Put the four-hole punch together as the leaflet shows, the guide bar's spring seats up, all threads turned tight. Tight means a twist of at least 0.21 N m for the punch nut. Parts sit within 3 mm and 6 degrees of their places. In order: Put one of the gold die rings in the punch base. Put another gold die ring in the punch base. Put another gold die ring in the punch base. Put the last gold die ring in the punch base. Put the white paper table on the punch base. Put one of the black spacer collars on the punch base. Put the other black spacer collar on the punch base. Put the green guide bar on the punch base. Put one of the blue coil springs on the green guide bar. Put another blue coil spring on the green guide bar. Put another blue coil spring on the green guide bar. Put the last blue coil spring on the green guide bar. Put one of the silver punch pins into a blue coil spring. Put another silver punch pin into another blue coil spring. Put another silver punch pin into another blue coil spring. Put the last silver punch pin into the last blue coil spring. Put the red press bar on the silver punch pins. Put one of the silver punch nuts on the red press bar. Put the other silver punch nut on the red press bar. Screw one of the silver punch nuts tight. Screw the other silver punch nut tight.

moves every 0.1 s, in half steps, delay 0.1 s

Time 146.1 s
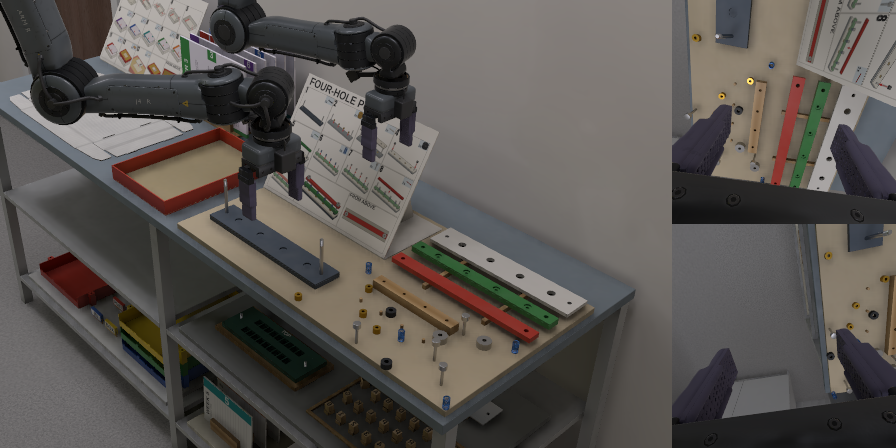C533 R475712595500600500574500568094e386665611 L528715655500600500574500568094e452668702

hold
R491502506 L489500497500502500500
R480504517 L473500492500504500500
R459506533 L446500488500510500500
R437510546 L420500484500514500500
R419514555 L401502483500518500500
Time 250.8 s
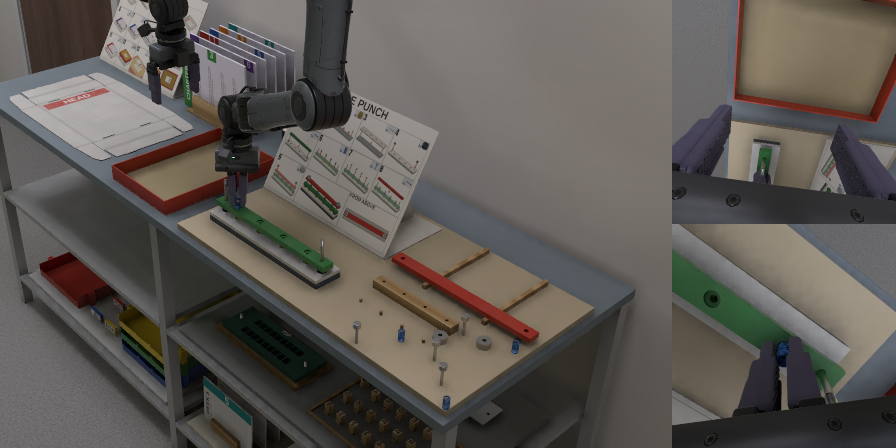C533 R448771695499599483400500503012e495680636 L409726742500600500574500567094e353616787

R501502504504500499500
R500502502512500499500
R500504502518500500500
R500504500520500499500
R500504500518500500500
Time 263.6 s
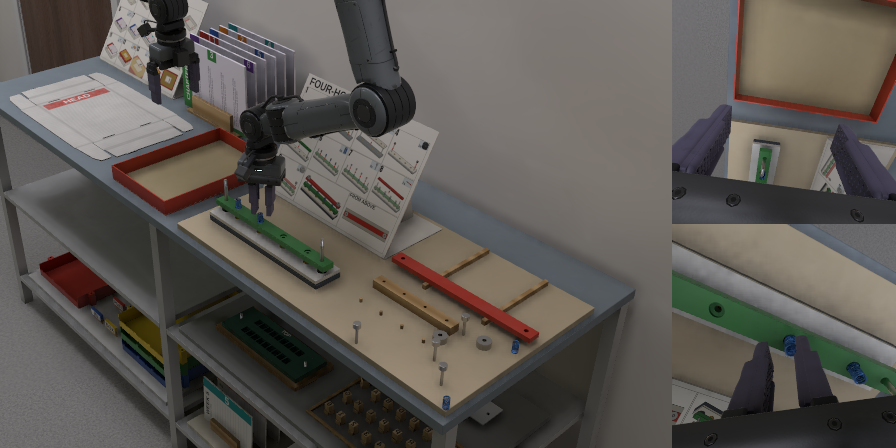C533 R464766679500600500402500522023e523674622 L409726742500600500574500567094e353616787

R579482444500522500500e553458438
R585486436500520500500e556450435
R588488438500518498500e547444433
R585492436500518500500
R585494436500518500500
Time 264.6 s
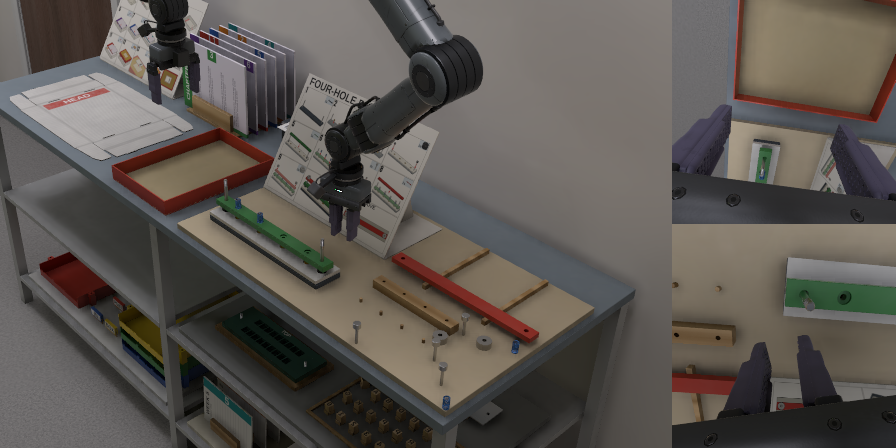C533 R510760645500600500416500554027e545645591 L409726742500600500574500567094e353616787

R587500436500516500500e525440477
R587500436500516500500e522444480
R588500438500516500500e519448483
R585500436500516500500e518454489
R585502436500516500500
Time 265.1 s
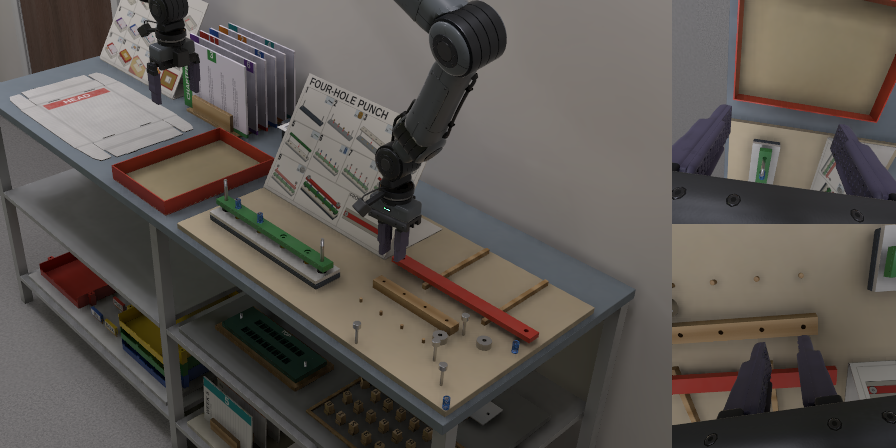C533 R534760628500600500425500567027e552629585 L409726742500600500574500567094e353616787

R587504436500514500500
R585504436500510500500
R585504436
R588506438
R588508438
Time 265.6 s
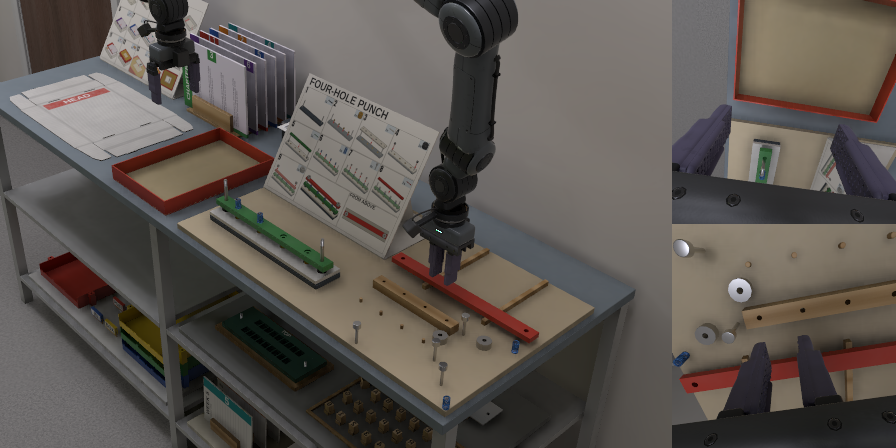C533 R558761610500600500432500573027e555620583 L409726742500600500574500567094e353616787

R585510436
R586512438
R584516438
R577522442
R566528451
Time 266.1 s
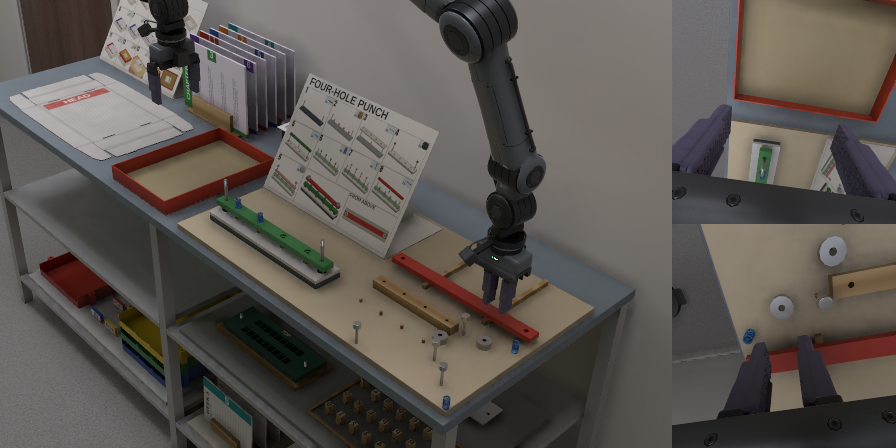C533 R582765592499600500432500573027e555623585 L409726742500600500574500567094e353616787

R542530469
R518528488
R503518497
R502506500
R501500498
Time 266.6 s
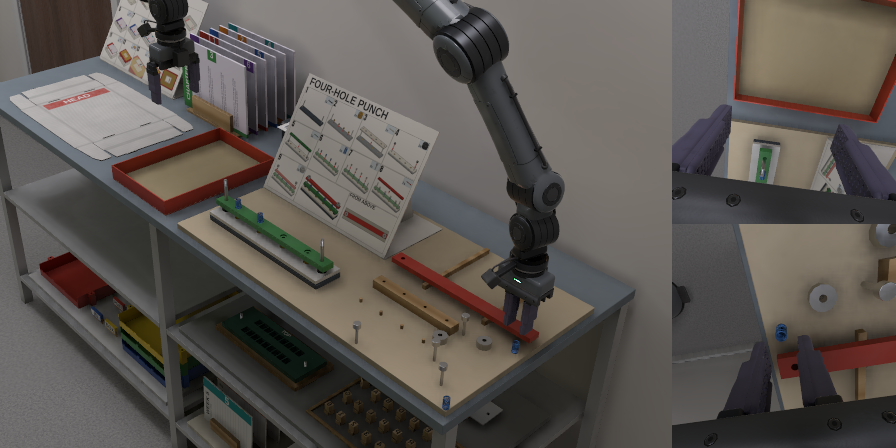C533 R589771587499600500432499573027e554634591 L409726742500600500574500567094e353616787

hold
hold
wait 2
R498500499
hold
R500500500
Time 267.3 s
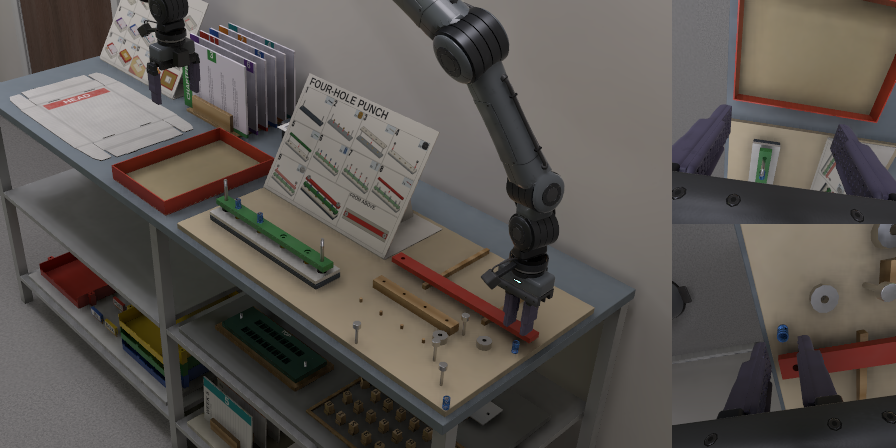C533 R589771587500600500432500573027e554634591 L409726742500600500574500567094e353616787

hold
hold
R502514500
R502530500
R500544500500502500500
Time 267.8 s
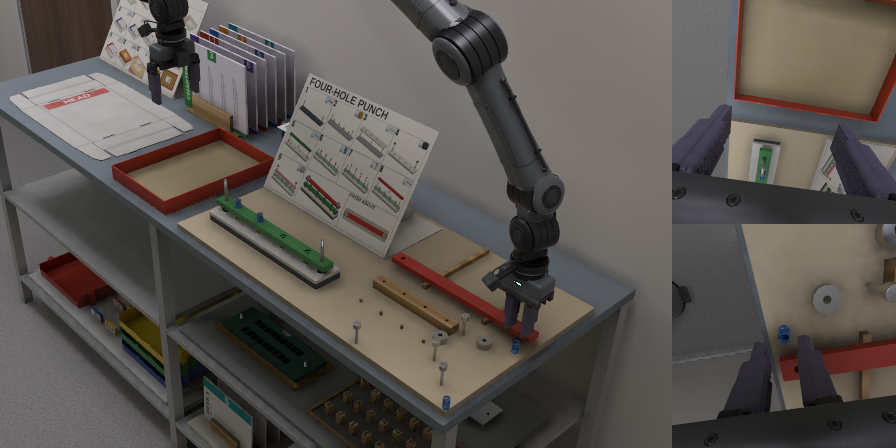C533 R590773586500600500432500573027e554635591 L409727742500600500574500567094e353616787

R502550500
R502540500
R500526500
R501512498
R500504500
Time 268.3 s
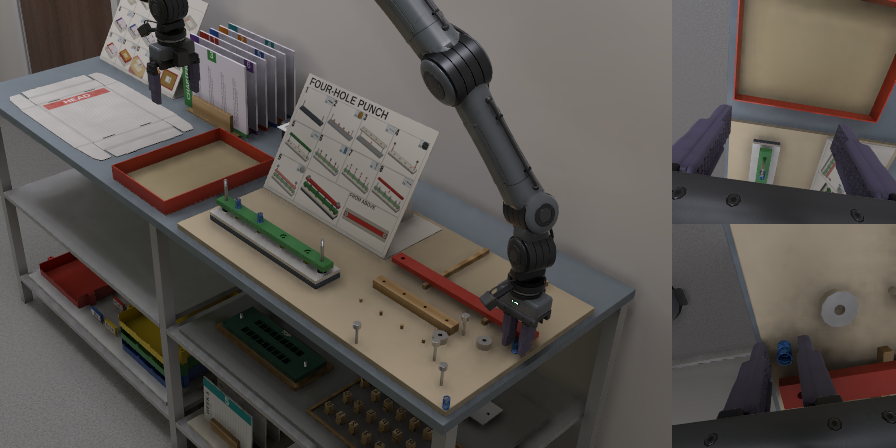C533 R590783586500600500432500574027e551649602 L409726742500600500574500567094e353616787

hold
R500500500500500500473
hold
hold
hold
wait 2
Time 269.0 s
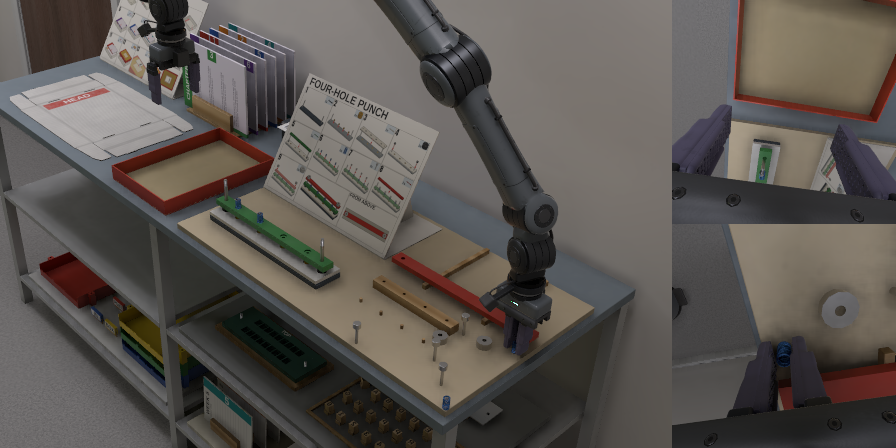C533 R590783587500600500432500574013e551650602 L409726742500600500574500567094e353616787

hold
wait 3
R500484500
R498466500500498500500
R485448508500492500500
R467440525500486500500e518408440
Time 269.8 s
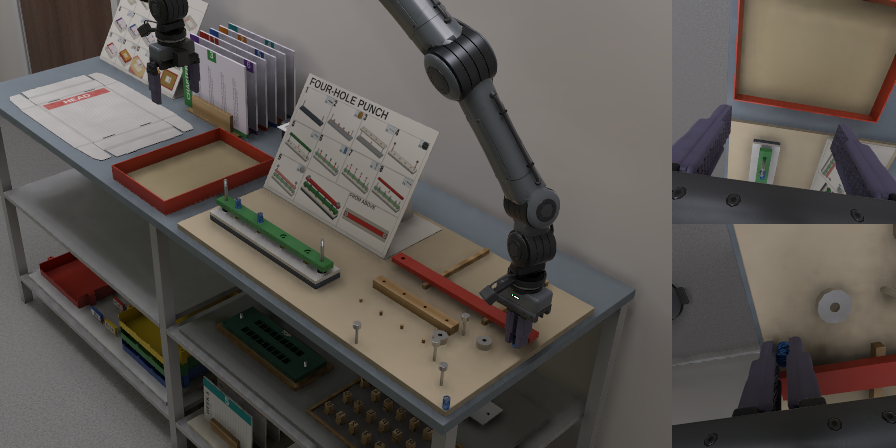C533 R589778587500600500431500573012e552645598 L409726742500600500574500567094e353616787

R444444540500482500500
R424452551502482501500
R413464558502482501500
R416470560500484500500
R416474560500484500500
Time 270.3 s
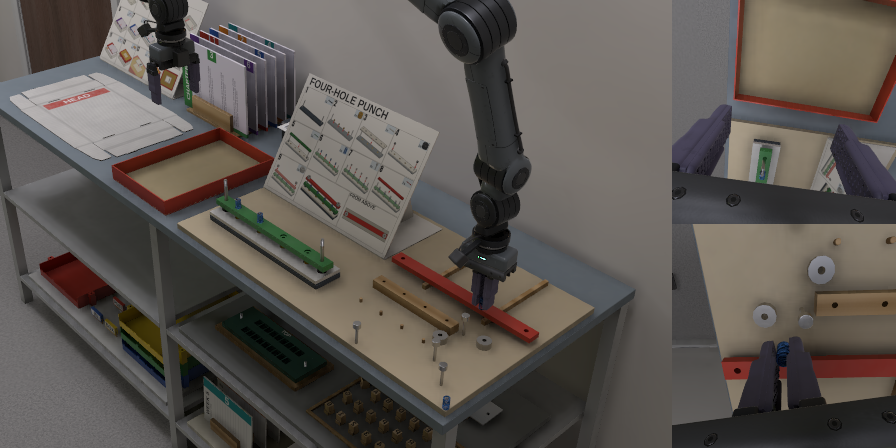C533 R571765599500600500420501561012e555624585 L409726742500600500574500567094e353616787

R416478560500484502500
R414482560500484502500
R416482562502484500500
R414484560502484500500
R413486556500484502500
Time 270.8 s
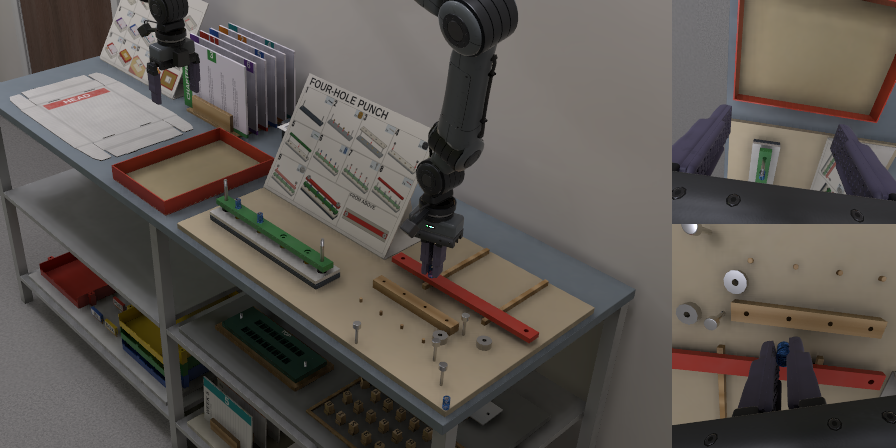C533 R548759615500600500412500548012e555620583 L409726742500600500574500567094e353616787

R413488558500486500500
R414490560500486500500
R414492560500484500500
R414494560500484500500e487546515
R414494560500486500500
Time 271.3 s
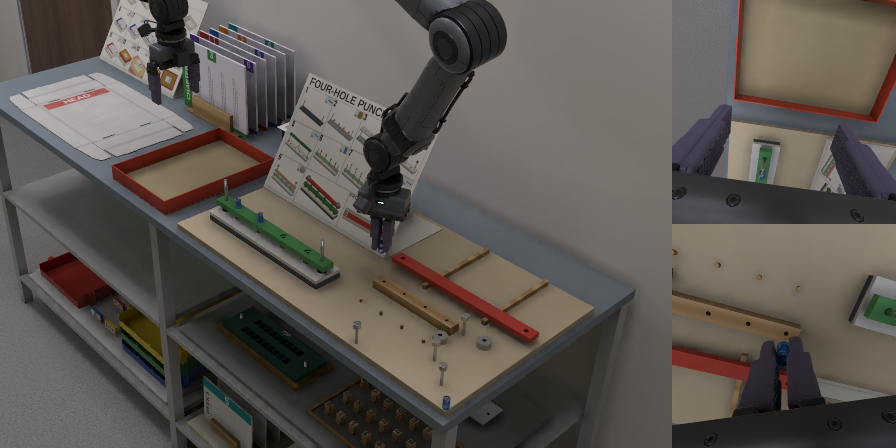C533 R524756632500600500406500534012e552628584 L409726742500600500574500567094e353616787

R414496560500488500500
R413500558
R413502558
R414504560497498503500
R414508560491498504500
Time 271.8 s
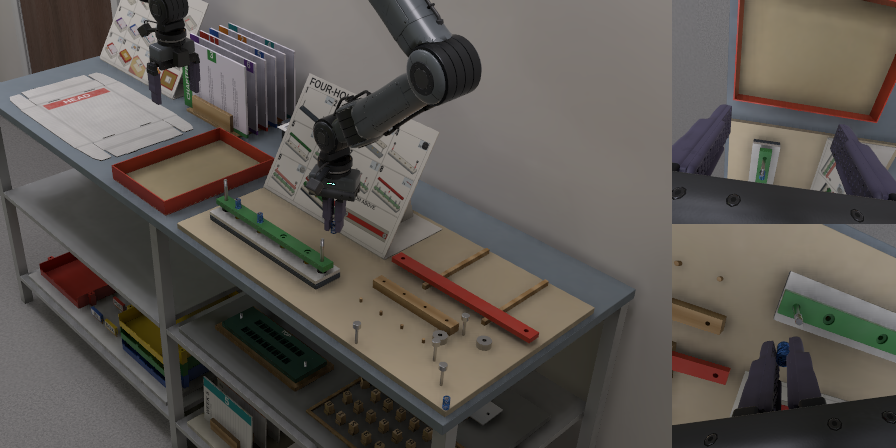C533 R500755648500600499404500528012e544644590 L409726742500600500574500567094e353616787

R416516562488500503500
R418522559488500503500
R425536549490500502500
R440546541490500502500
R465546525488500503500
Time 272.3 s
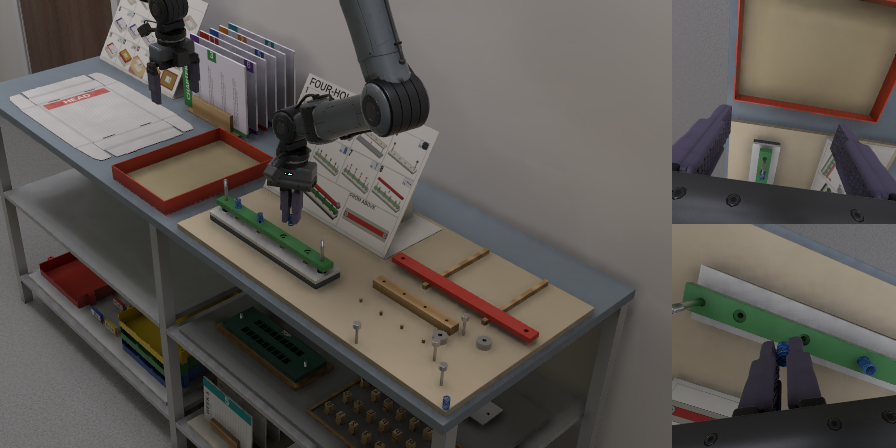C533 R478762663497599489404500527012e527665602 L409726742500600500574500567094e353616787

R488536509491502504500
R500520500495500503500
R502506500498500500500
hold
hold
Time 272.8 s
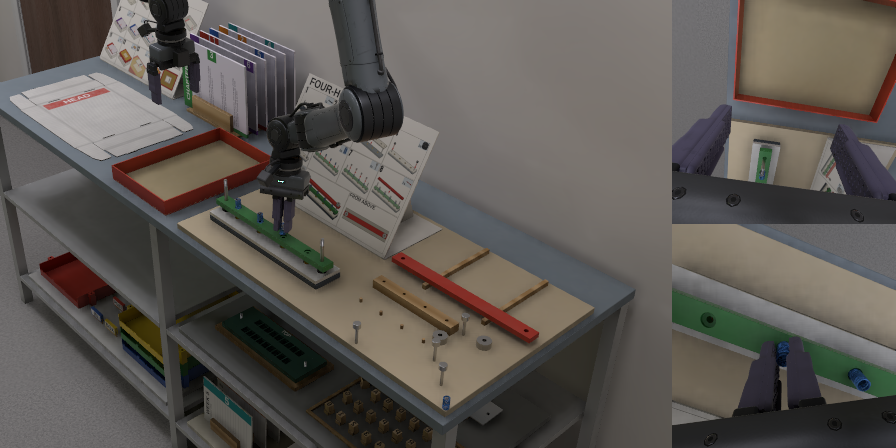C533 R475769666495599484404500528012e517671608 L409726742500600500574500567094e353616787

R502508500
R502514501
R501512504
R501506504
R501502504
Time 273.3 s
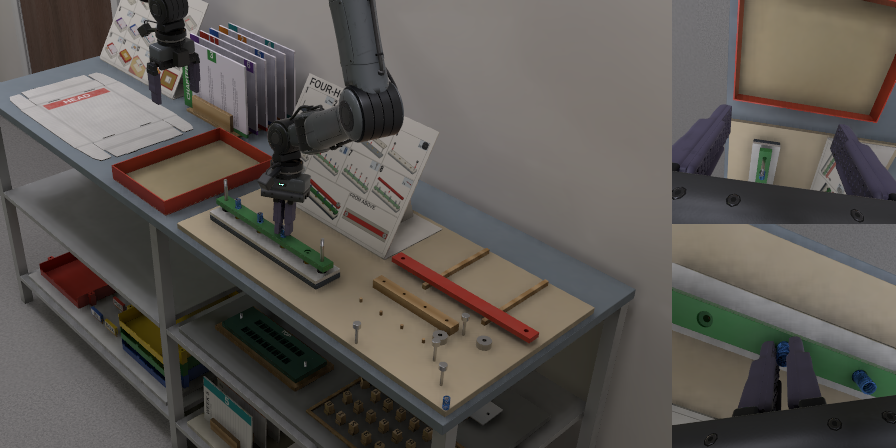C533 R475771666495599483404500528012e517671609 L409726742500600500574500567094e353616787

R501502504504500499500e516502508
R499504502512500497500
R500504500517500496500
R500502498519500495500
R499504496517500494500
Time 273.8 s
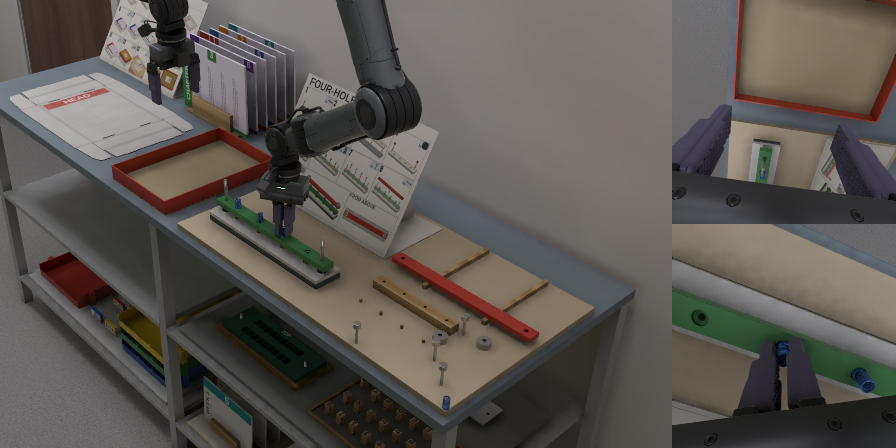C533 R475772667498600493404500527012e524670611 L409726742500600500574500567094e353616787

R499504496512500497500
R500502498504500499500
R500502498
hold
R500502498500500500511
hold
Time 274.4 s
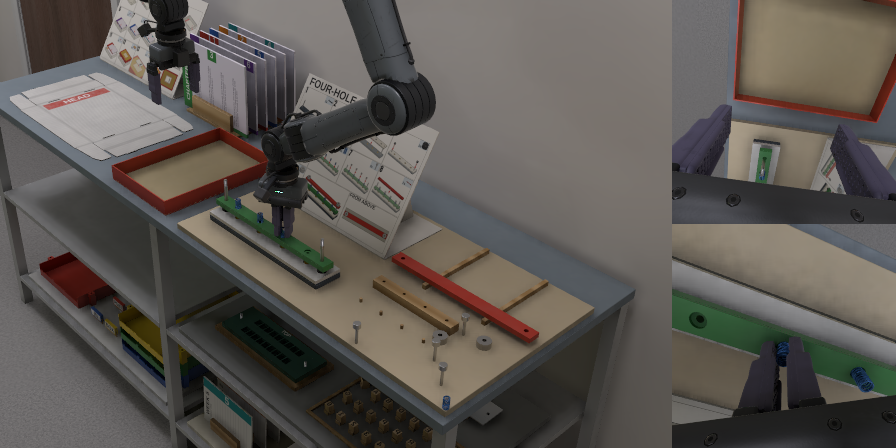C533 R475772666500600500404500528012e530669612 L409726742500600500574500567094e353616787

hold
hold
R500498502
R500484502
R501468498
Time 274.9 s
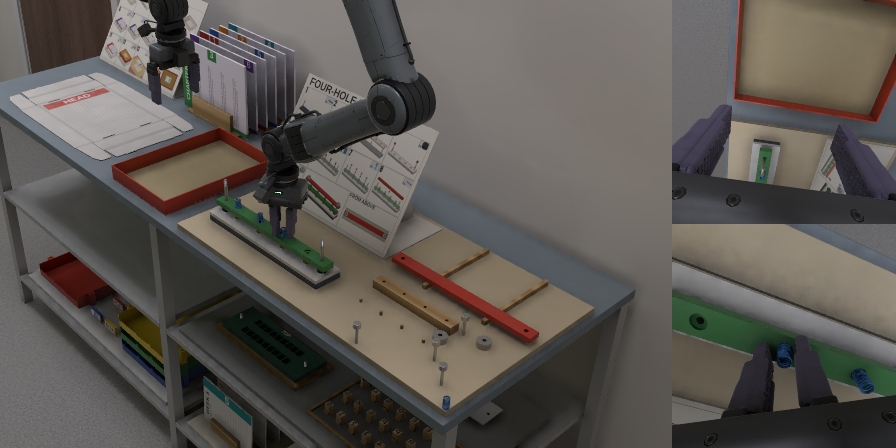C533 R475772666500600500404500528023e530669612 L409726742500600500574500567094e353616787

R512452481
R525446459500500500504
R540452437
R551462424e557436453
R556472416e553430454
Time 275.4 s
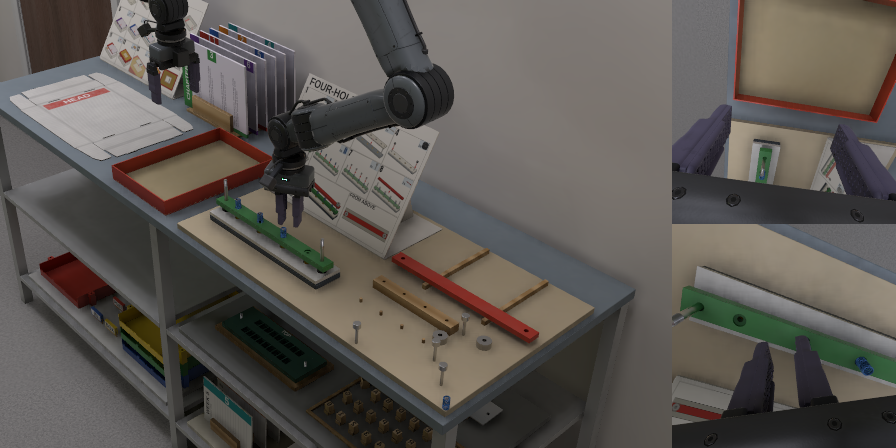C533 R480760658500600500404500528023e538660604 L409726742500600500574500567094e353616787

R557480414e542428453
R554484411e534428453
R557488412
R557490412500494500500
R557492412500488500500
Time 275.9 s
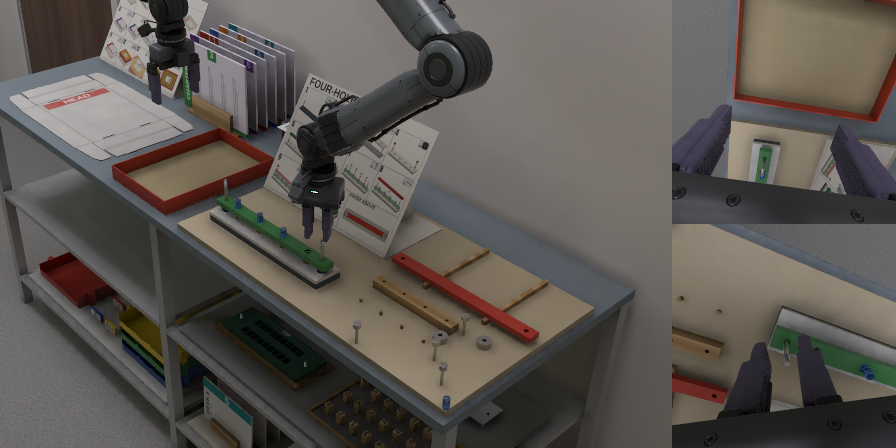C533 R496754634500600500404500528027e550640591 L409726742500600500574500567094e353616787

R557494412500482500500
R557496412500478500500
R557498412500478500500
R556500410500478500500
R556502410498476500500
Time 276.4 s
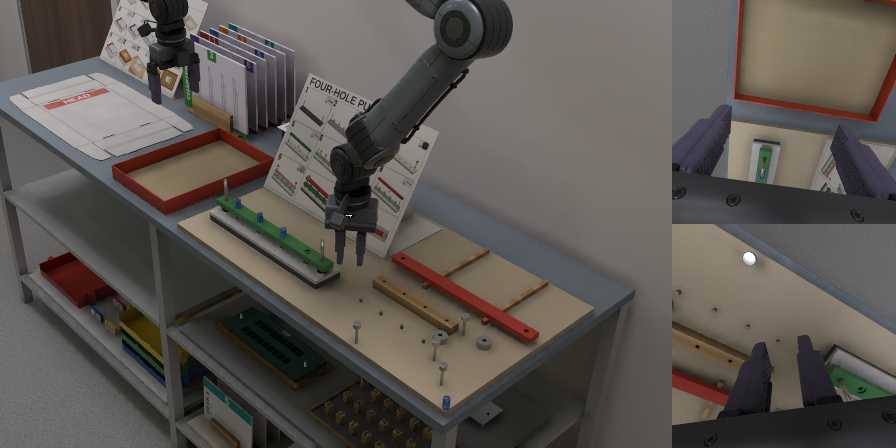C533 R512753610500600500401500511027e553622583 L409726742500600500574500567094e353616787

R557502412498476500500
R559504412500476500500
R557506412500476498500
R555510415500476498500
R557512414500476500500
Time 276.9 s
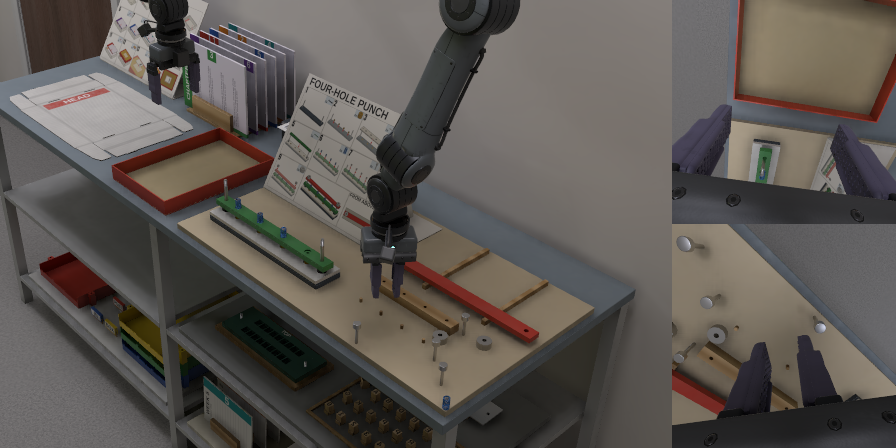C533 R528753585500600500401500488027e554612580 L409726742500600500574500567094e353616787

R557514412500476500500
R557518412500476500500
R554524417500474500500
R552530419500472500500e495546512
R549542424500472500500
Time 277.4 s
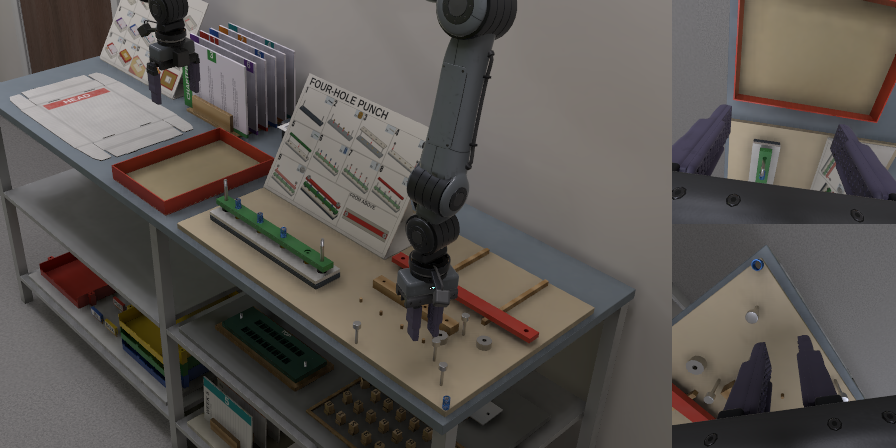C533 R543758561500600500406500465027e553616580 L409726742500600500574500567094e353616787

R545554438500472498500
R522550462498480499500
R507538486498490499500
R503520495
R500506498
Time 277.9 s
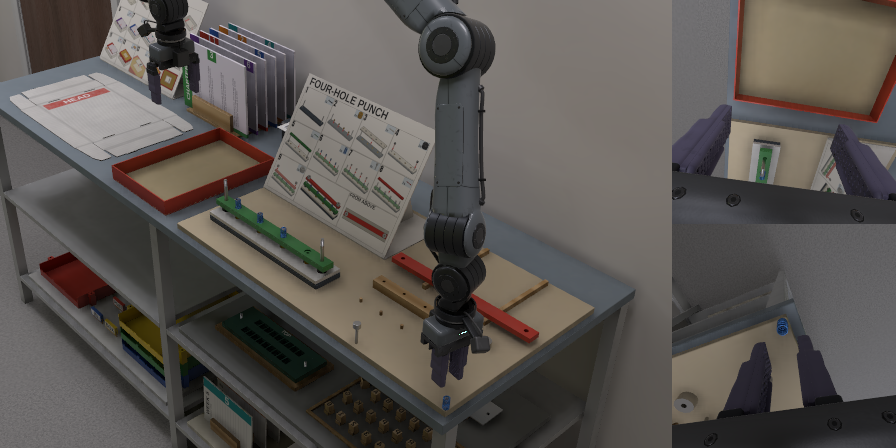C533 R552770548500600500416500446027e547633584 L409726742500600500574500567094e353616787

R500500500500500500500
hold
hold
R503514497
R505530497
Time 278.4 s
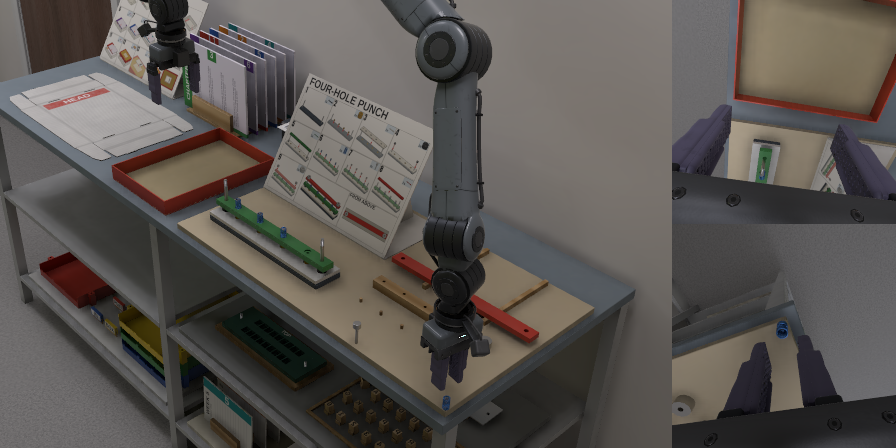C533 R552771548500600500416500446027e547634584 L409726742500600500574500567094e353616787

R502544500
R502548500
R500540500
R500528500
R500514498
